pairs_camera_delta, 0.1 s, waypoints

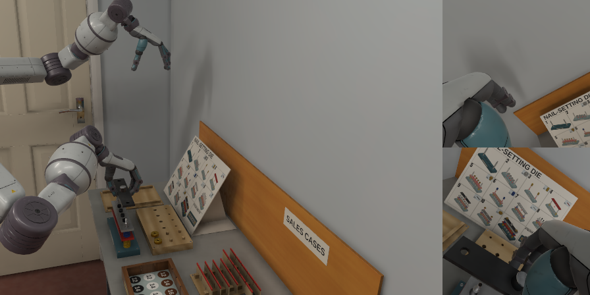R -369 162 1622, -2 94 35, 93 -11 35, 38, tips 21 29 153, 34 87 154, 9 88 154. L -292 -338 1798, -5 94 34, -89 11 -44, 119, tips 22 14 152, 30 -130 154, 6 -130 154. Base. Camera 888, 5 -94 -34

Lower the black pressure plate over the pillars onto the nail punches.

R: position x=+4 y=+18 z=-35 rotation rx=-0.1 ry=-0.1 rz=+0.2 grip=-15 thumb thumb_x=+2 thumb_y=+23 thumb_z=-6 index index_x=-1 index_y=-12 index_z=-3 middle middle_x=+0 middle_y=-11 middle_z=-3 | L: position x=+0 y=+0 z=-1 rotation rx=+0.1 ry=-0.2 rz=+0.1 | base forward=+0 left=+0 turn_left=+0.0
